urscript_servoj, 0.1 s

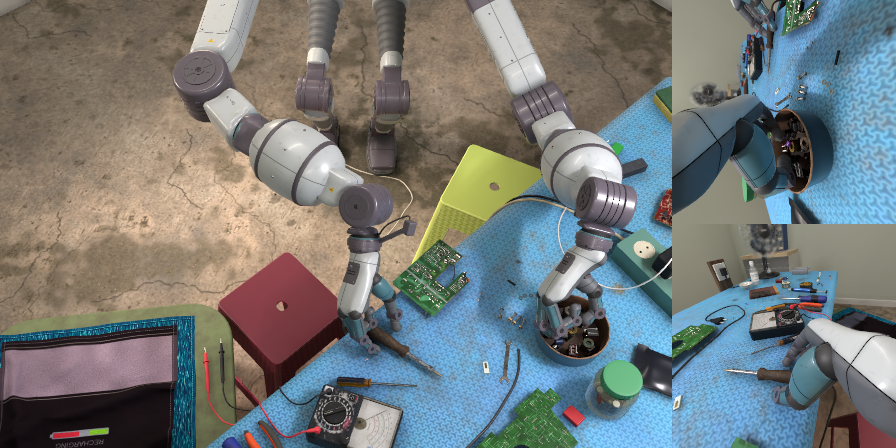R joints 122 14 -83 70 36 -65 116, 1056 97 22, 36 47 -81, 78 -62 -2, 25, tips 21 27 153, 22 90 155, 9 55 93. L joints 95 29 -8 70 43 -74 -79, 1040 456 47, 54 39 -74, -48 87 11, 16, tips 24 -33 133, 26 -84 135, 9 -54 93. Torso joints 168. Camera 1746 44 1397, -56 -3 -83, -6 100 0
servoj([2.1297, 0.2435, -1.4513, 1.2199, 0.6309, -1.1310, 2.0278]) # right
rq_move(201) # right
set_thumb([0.021, 0.027, 0.153]) # right
set_index([0.022, 0.090, 0.155]) # right
set_middle([0.009, 0.055, 0.093]) # right
servoj([1.6513, 0.5023, -0.1458, 1.2156, 0.7563, -1.2982, -1.3750]) # left
rq_move(221) # left
set_thumb([0.024, -0.033, 0.133]) # left
set_index([0.026, -0.084, 0.135]) # left
set_middle([0.009, -0.054, 0.093]) # left
set_torso([0.168])

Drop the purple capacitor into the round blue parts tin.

servoj([2.1331, 0.2442, -1.4480, 1.2223, 0.6338, -1.1356, 2.0247]) # right
rq_move(202) # right
set_middle([0.009, 0.054, 0.092]) # right
servoj([1.6556, 0.5031, -0.1465, 1.2168, 0.7565, -1.3028, -1.3729]) # left
rq_move(220) # left
set_index([0.026, -0.083, 0.135]) # left
set_middle([0.009, -0.054, 0.092]) # left
